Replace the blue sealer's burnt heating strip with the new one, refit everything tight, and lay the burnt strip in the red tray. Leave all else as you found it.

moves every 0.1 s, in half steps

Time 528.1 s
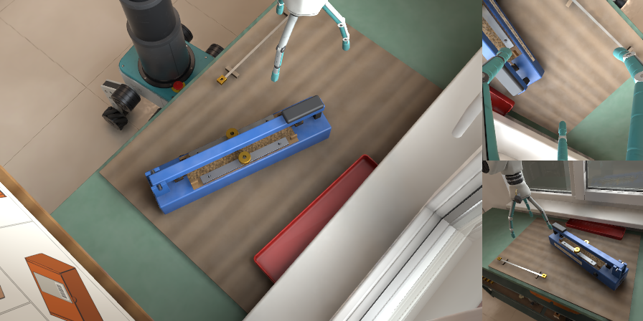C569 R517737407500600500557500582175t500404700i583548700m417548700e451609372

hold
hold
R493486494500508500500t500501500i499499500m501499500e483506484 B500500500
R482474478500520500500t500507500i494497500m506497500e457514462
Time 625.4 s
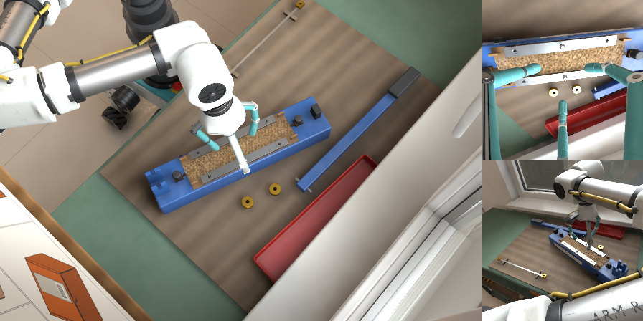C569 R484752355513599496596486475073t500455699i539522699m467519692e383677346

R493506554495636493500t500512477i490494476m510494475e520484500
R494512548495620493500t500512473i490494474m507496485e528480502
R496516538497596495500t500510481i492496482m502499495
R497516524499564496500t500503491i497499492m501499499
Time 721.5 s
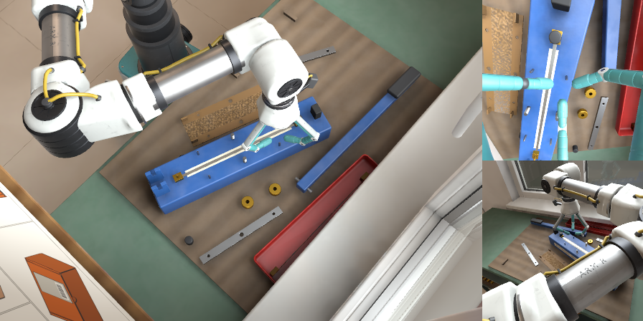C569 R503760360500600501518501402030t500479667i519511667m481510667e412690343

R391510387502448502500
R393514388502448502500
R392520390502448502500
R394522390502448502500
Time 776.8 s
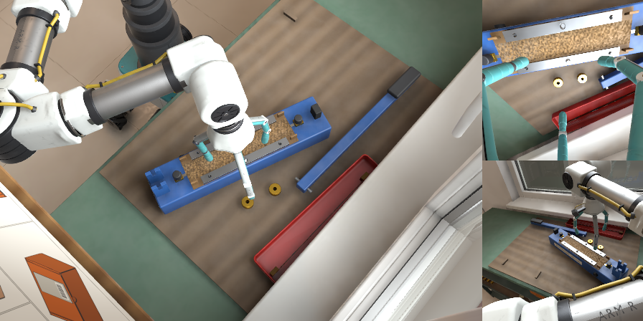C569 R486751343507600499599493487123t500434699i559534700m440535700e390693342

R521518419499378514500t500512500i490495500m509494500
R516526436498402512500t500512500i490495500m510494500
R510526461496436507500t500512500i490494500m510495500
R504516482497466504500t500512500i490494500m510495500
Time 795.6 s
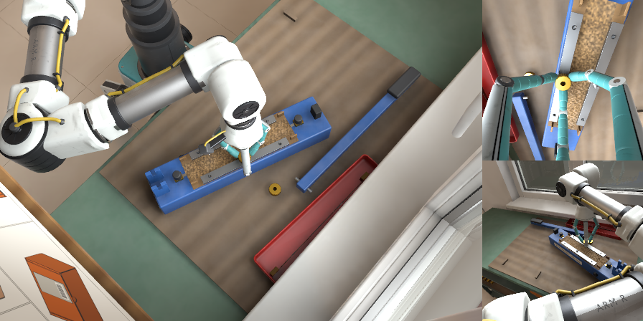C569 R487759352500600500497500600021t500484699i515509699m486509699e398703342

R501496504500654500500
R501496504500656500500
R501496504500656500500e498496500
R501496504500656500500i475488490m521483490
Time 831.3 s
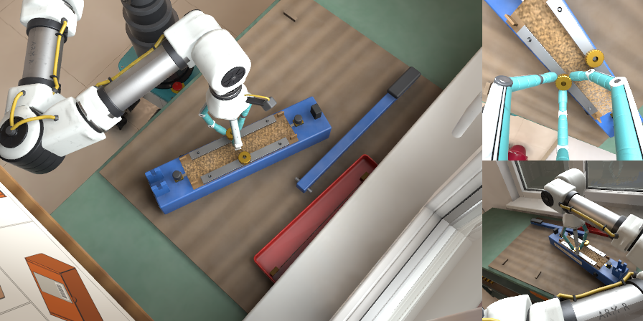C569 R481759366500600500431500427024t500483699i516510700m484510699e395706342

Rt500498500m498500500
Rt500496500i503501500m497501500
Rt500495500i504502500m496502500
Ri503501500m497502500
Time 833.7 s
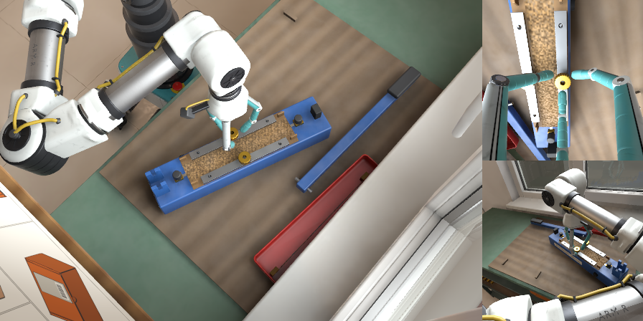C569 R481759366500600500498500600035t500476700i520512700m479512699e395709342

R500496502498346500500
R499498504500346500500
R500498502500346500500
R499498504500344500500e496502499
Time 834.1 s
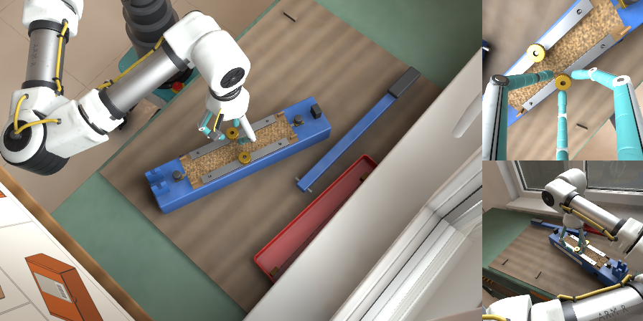C569 R481759366500600500421500562035t500476700i520512700m479512699e396710342

R500496502498344500500t500505500i496498500m503499500
R500496502498346500500t500506500i495497500m504498500
R500498502498360500500t500506500
R499498504500404500500t500506500i496497500m504498500
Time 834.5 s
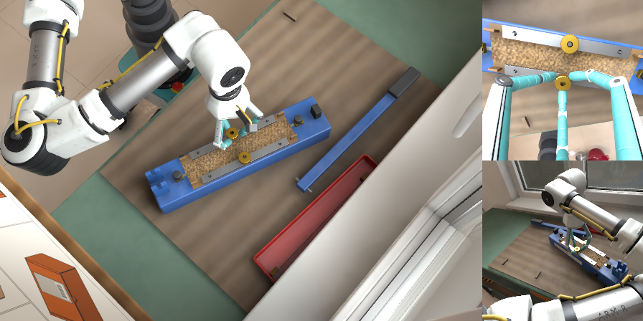C569 R481759366500600500402500482025t500482700i516510700m482510699e396710342

R499498504500466500500t500501500i495497500m504498500
R499498504500544500500t500503499i496497499m503499499
R499498504500602500500t500510496i488492495m512494496e494494501
R501498504500638500500t500518493i479488490m520488491
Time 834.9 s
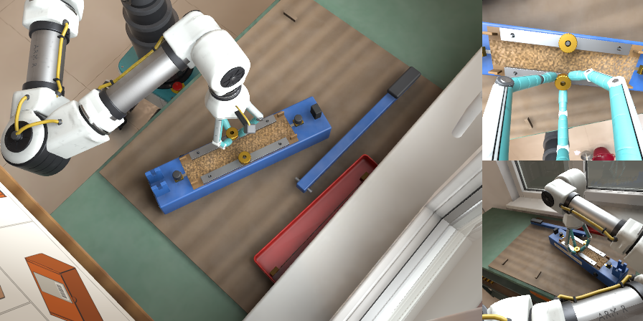C569 R481759366500600500400500505022t500483699i516508700m485510699e396711342

R500498502500650500500t500520492i474487488m522485490
R500498502500654500500t500519493
R499496504500654500500e494494499
R499496504500654500500i475487489
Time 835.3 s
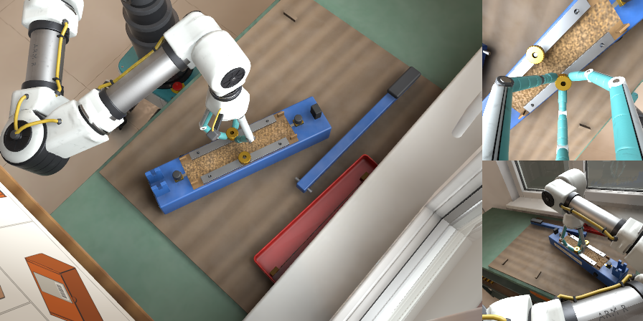C569 R481759366500600500440500580021t500484699i515508699m485509699e396710342

R499496504500654500500m521487491
R499496504500656500500
R499496504500656500500
R501496504500654500500
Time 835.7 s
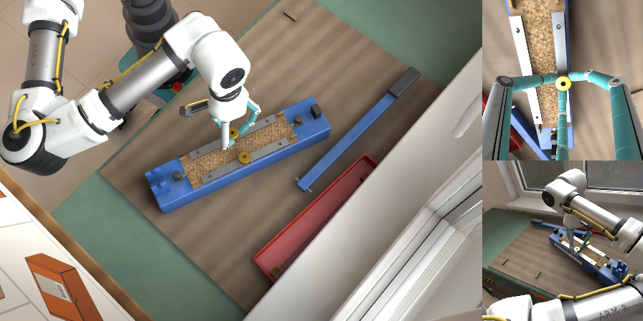C569 R480759366500600500525500597021t500484699i515508699m485509699e395709342

R501496504500654500500e494494499
R501496504500654500500
R501496504500656500500
R501496504500654500500
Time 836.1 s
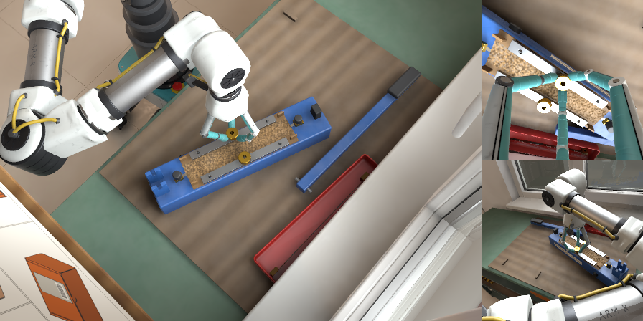C569 R480759366500600500591500542021t500484699i515508699m485509699e395709342

R501496504498654500500
R503496505498654500500e494494501
R503496505498656498500
R504496503500656498500
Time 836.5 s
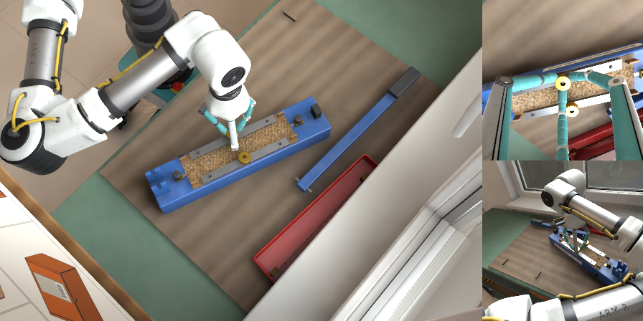C569 R480759366500600500590500456021t500484699i515508699m484508699e395708342

R502496502500656498500
R502496502500654500500
R502496502500654500500e494496499
R502496502498654500500
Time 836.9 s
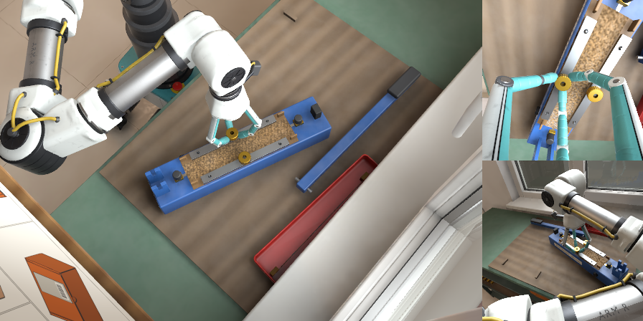C569 R480759366500600500523500403021t500484699i514509699m484508699e395708342

R502496500498656500500
R502496502498656500500
R500496502500640498500t500512497i483491494m515492495
R500496502500596498500t500503499i496498499m504498499
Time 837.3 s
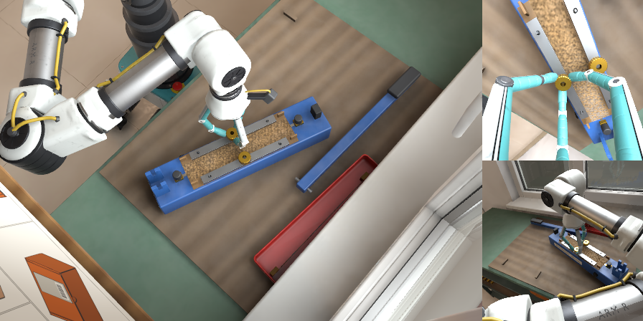C569 R481759366500600500442500419021t500484699i515509699m484509699e395707342

Rt500499500i501500500m499500500
Rt500499500i501501500m499500500
Rt500498500i501501500m498500500
Rt500498500i501501500m498501500
Rt500496499i503502499m497502499
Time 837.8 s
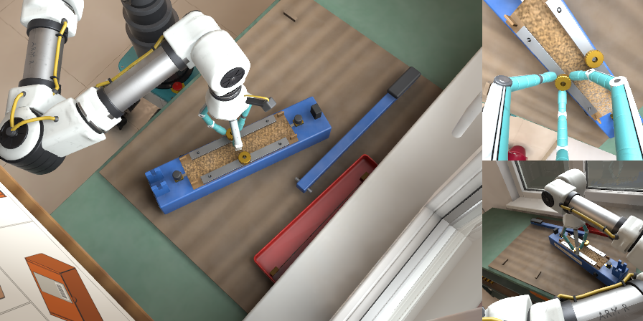C569 R481759366500600500432500427027t500481699i517510700m482510699e395707342

Rt500496500m498501500
Ri503502500m499501500
R500498502500466500500t500498501e496494501
R500498502500418500500
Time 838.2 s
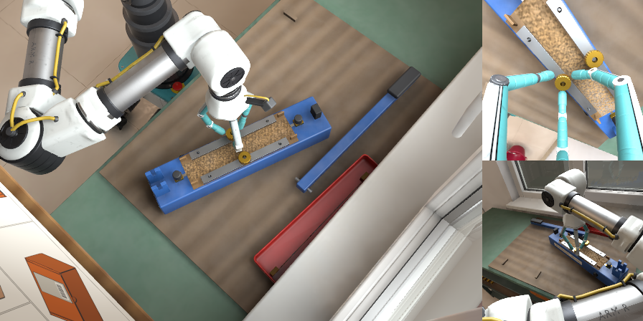C569 R481759366500600500434500424034t500477699i520512699m480511699e395707342

R500498502500374500500
R499498504500354500500t500499500
R500498502498348500500
R500496502498346500500
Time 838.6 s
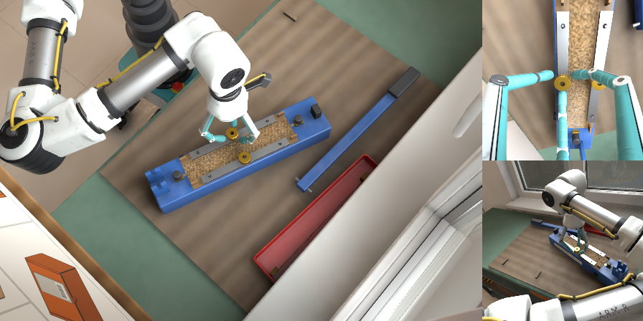C569 R481759366500600500505500400035t500476699i520512699m480511699e395708342

R500496502498346500500e496500499
R499496504500346502500
R499498504500346502500
R499498504500344500500
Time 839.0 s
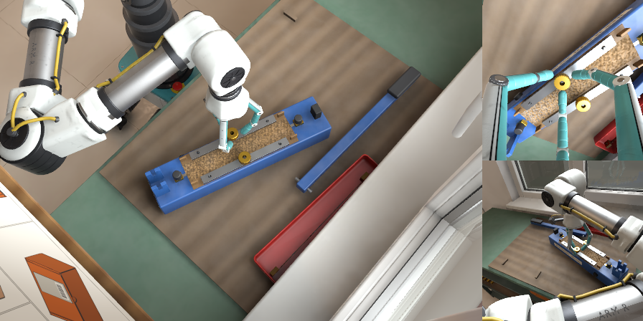C569 R481759366500600500580500440035t500476699i520512699m480511699e395708342

R500498502500344500500
R500496502500346500500e496500501
R500496502500346500500
R499498504500346500500
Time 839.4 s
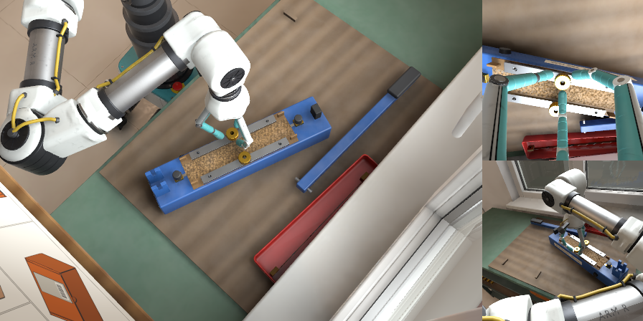C569 R481759366500600500597500525035t500476699i520512699m480511699e395708342

R499498504500346500500
R500498502498346500500
R502498502498346500500e498502500
R501496504498346500500
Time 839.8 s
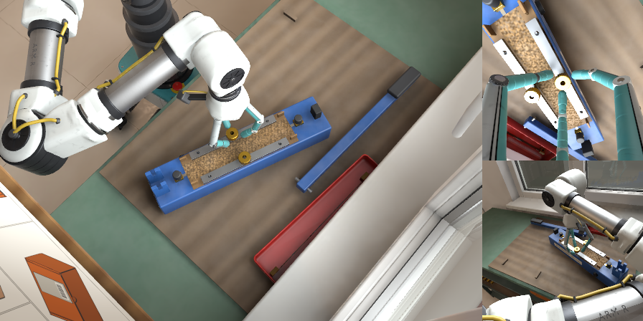C569 R481759366500600500542500591035t500476699i520512699m480511699e395709342

R499496504500346500500
R499496504500344500500
R500498502500344500500
R500498502498346500500e496502501
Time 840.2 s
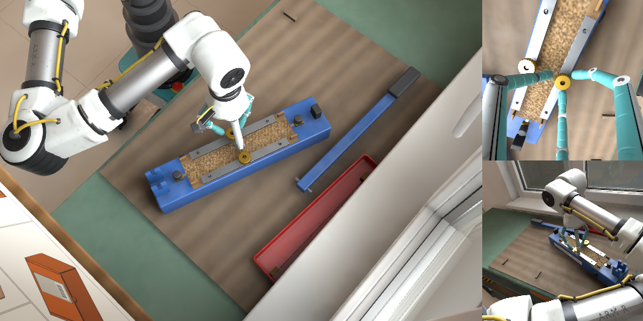C569 R481759366500600500456500590035t500476699i520512699m480511699e395710342

R500498502498346500500
R499498504498346500500t500501500i499499500
R499498504500346500500t500505500i496497500m503498500
R499498504500346500500
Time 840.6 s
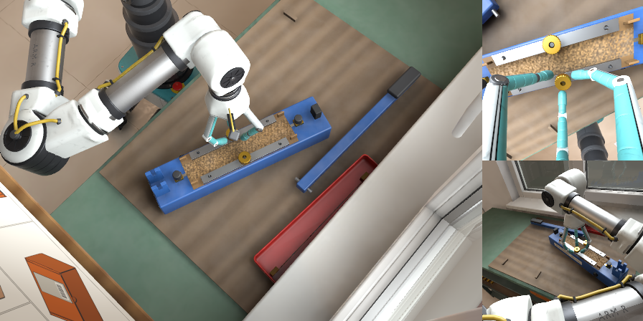C569 R481759366500600500403500522032t500477699i519511699m480511699e396710342

R500498502500380500500t500505500i496498500m503498500e496500501
Rt500505500i496498500m503498500
R500496502498508500500t500505500i499500500m504499500
R500498502500576500500t500501500i499499500m501500500
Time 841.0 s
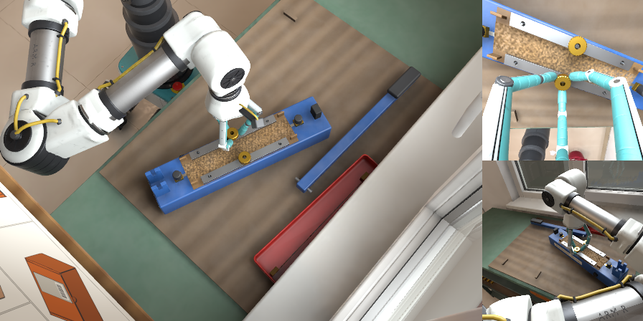C569 R481759366500600500403500474024t500483700i516510700m483509699e396710342

R499498504500624500500t500508497i490493496m510495497
R500498502500646500500t500514494i481489492m516488493
R500498502500652500500t500514495i482491493e494494499
R500496502500654500500t500514495i480490492m516489493
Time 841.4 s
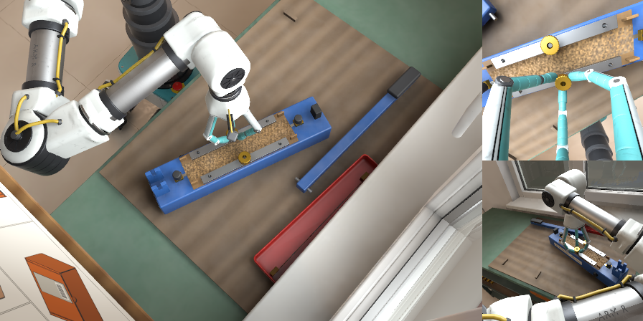C569 R481759366500600500412500547021t500484699i515509699m485509699e396710342

R499496504500654500500t500516494i478488491m519488492
R499496504500656500500t500518494i476487490m521487491
R499496504500656500500m522487491
R499496504500656500500e496494501
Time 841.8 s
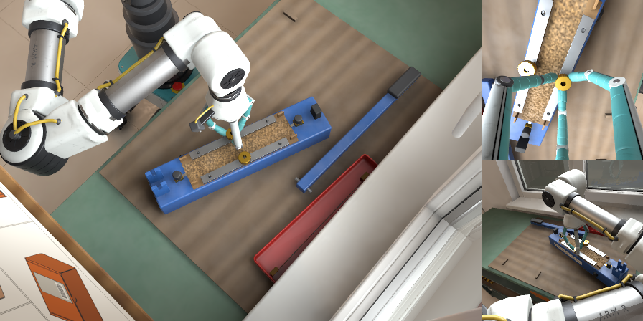C569 R481759366500600500481500598021t500484699i515509699m485508699e395710342

R499496504500654500500m521487491
R499496504500654500500
R501496504500654500500
R501496504500654500500
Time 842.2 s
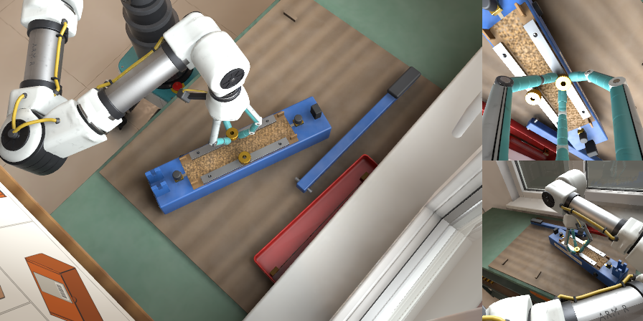C569 R480759366500600500564500577021t500484699i515509699m485508698e395709342

R501496504500654500500e496494499
R501496504500654500500
R501496504500656500500
R502496502500656500500
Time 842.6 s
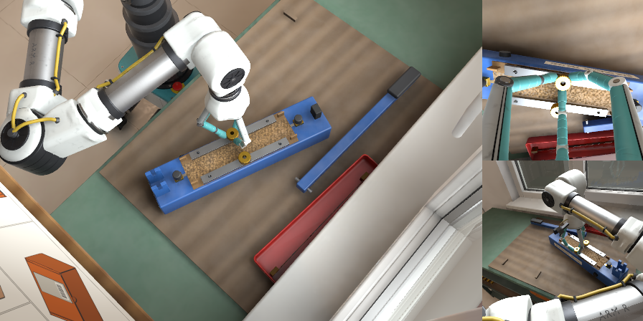C569 R480759366500600500600500499021t500484699i515509699m485508698e395708342

R502496502500656500500
R502496502498654500500
R502496502498654500500e492494498
R502496502498654500500
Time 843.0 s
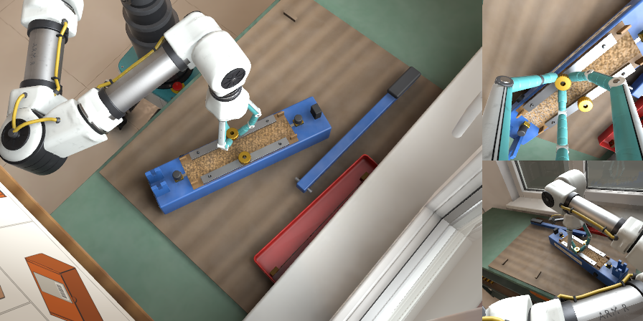C569 R480759366499600500562500422021t500484699i515509699m485508698e395708342

R502496502500656498500
R502496502500656498500
R500496502500656498500
R500496500500654500500t500516494i479488491m520489492e494494501
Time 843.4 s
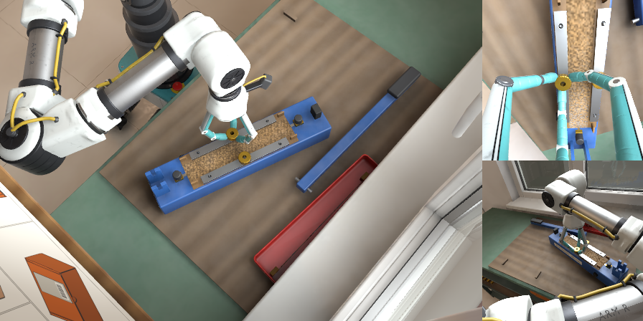C569 R481759366500600500478500402021t500484699i514509699m484508699e395708342

R500496502500620500500t500507498i490495497m509495497
R500496502498572500500t500499500i500501500m499500500
R500496502t500499500i501501500m499500500
Rt500499500i501501500m499500500
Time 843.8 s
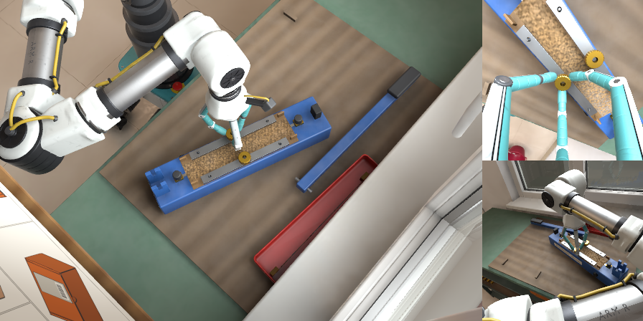C569 R481759366500600500431500427024t500482699i516510699m483509699e395707342

Rt500499500i501501500m499501500
Rt500497500i503502500m497502500
Rt500496500
hold
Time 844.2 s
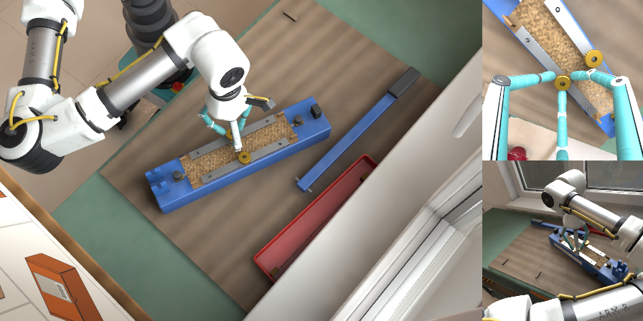C569 R481759366500600499431500428031t500479699i518512699m480510699e395707342

R500498502500484500500t500498500i502501500
R500498502500440500500t500499500i502500500m500501500
R500498502500394502500
R499496504500362502500t500499500
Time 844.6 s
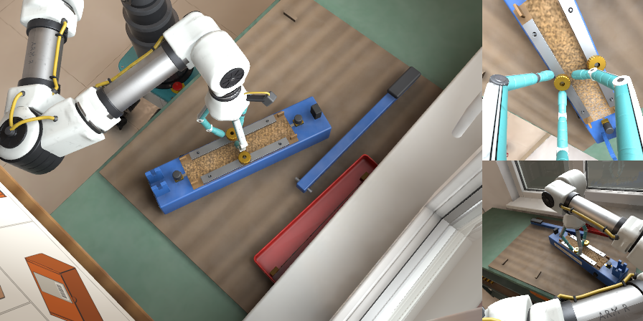C569 R481759366500600500453500412034t500477699i520512699m480511699e395707342

R501496504500350502500
R499496504500346500500e496500501
R499498504500346500500m499501500
R500498502500346500500
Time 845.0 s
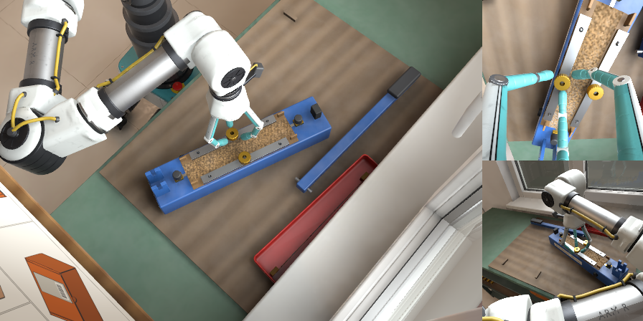C569 R481759366500600500537500407035t500476699i521512699m480512699e395708342

R500498502500346500500
R500498502500346500500
R499498504500346500500e496502501
R499496504500344500500
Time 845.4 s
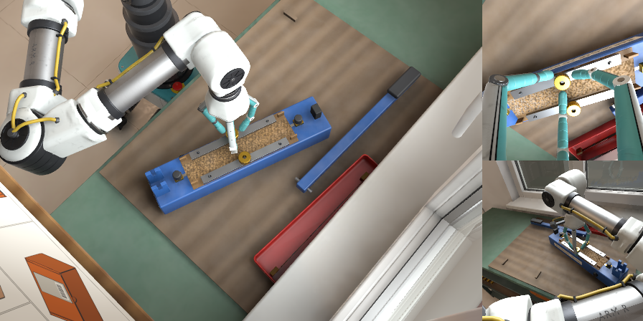C569 R481759366500600500595500470035t500476699i521512699m479512699e395709342

R499496504500344500500
R500498502500344500500
R500498502498346500500
R502498502498346500500e498500500
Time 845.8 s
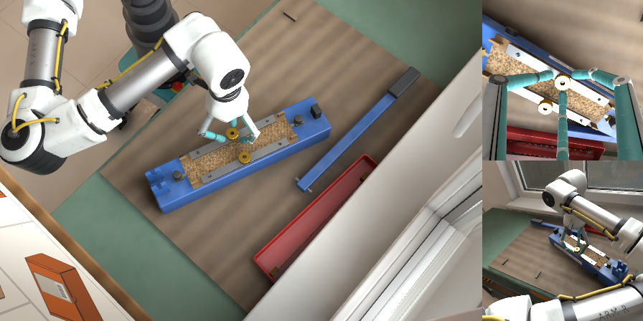C569 R481759366500600500583500555035t500476699i521512699m479512699e395709342

R501496504498346500500
R501496504500346500500
R499498504500346500500
R500498502500346500500
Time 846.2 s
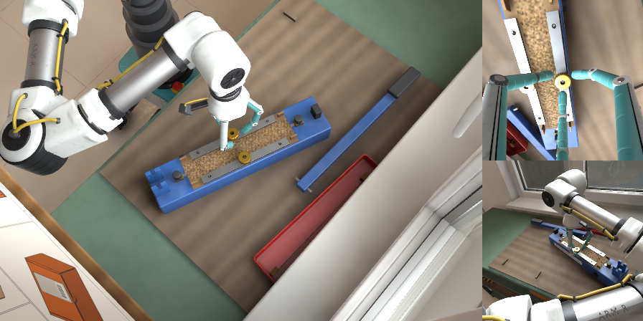C569 R481759366500600500510500600035t500476699i521512699m479512699e395709342

R500498502498344500500e496502499
R500496502498344500500
R499498504498344500500
R499496504500346500500
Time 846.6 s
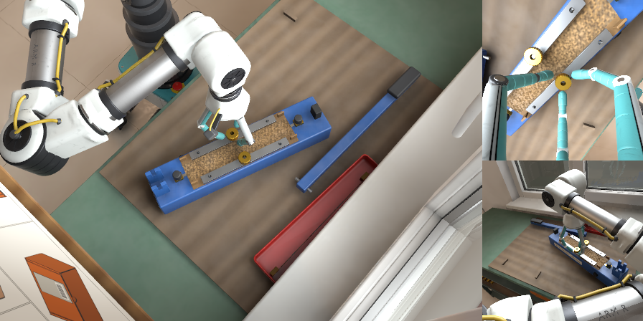C569 R481759366500600500428500570035t500476699i521512699m479512699e396710342

R499498504500346500500t500503500i497498500m503498500
R500498502500346500500t500504500i496498500e496500501
R500498502500360500500i496498500m503498500
R500496502498404500500t500504500i496498500m503498500
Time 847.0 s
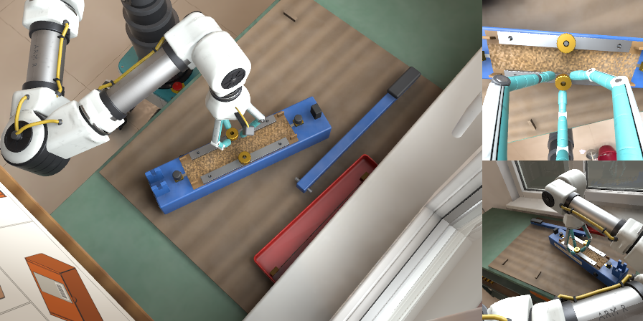C569 R481759366500600500400500490028t500480699i517510699m482511699e396710342

R499498504498466500500t500504500i496498500m503498500
R499498504500544500500t500504500i500499500m504498500
R499498504500602500500t500500501m500501500
R500498502500638500500t500505499i491495497m507495498
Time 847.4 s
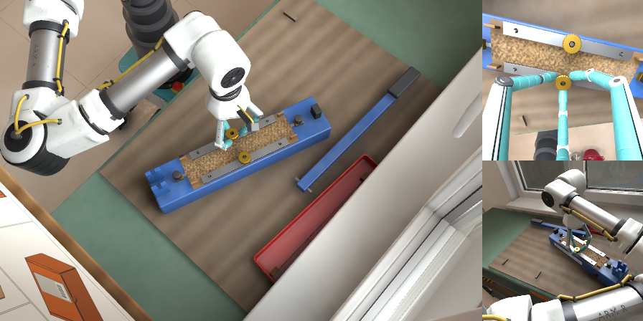C569 R481759366500600500400500495025t500482700i517509700m484510700e396710342

R500498502500650500500t500512495i481491493m514490494e494496501
R500498502500654500500t500519493i474488490m522486491
R499498504500654500500t500518493i474489490m523486490
R499496504500654500500
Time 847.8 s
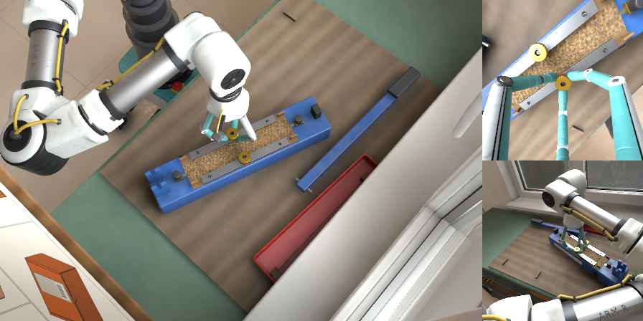C569 R481759366500600500432500573020t500484698i515507699m485509699e395710342

R501496504500654500500i475491490
R501496506500656500500i474491490e494494499
R501496506500656500500m522485490
R501496504500654500500
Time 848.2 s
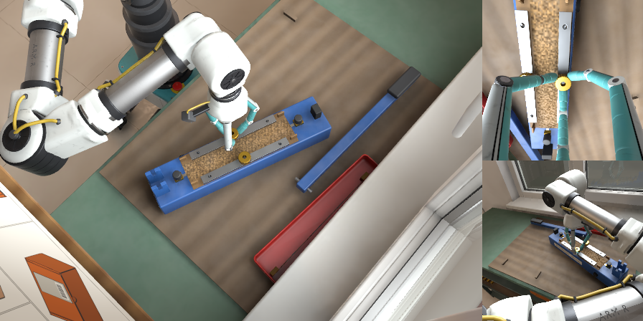C569 R480759366500600500514500599020t500484698i515507699m485510699e395709342

R501496504500654500500i474492490
R503496505498654500500
R503496505498654500500e494494499
R503496505498654500500i473493490
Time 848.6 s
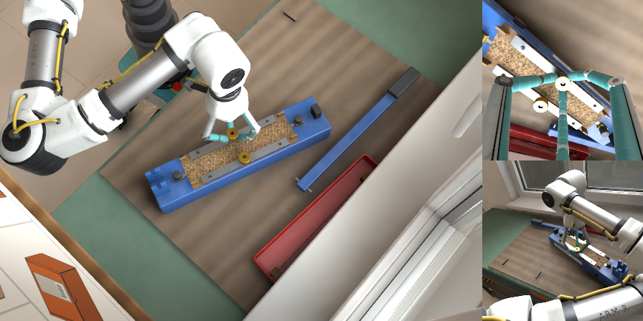C569 R480760366500600500585501552020t500484698i515507699m485509699e395709342

R504496503500656498500
R504496503500656498500
R504496501500656498500
R502496500500654500500
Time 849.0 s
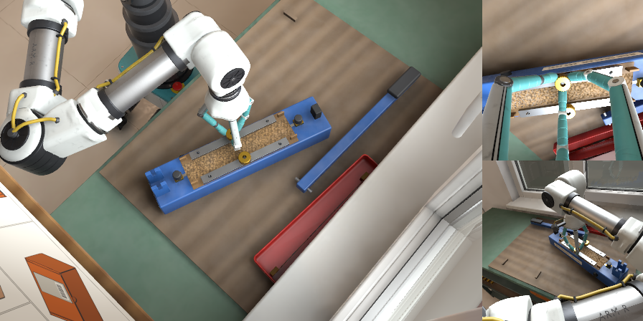C569 R480760366500600500594500466020t500484698i514508699m485509699e395708342

R502496500498654500500e494494501
R502496500498654500500
R502496500498656500500
R500496500500656500500
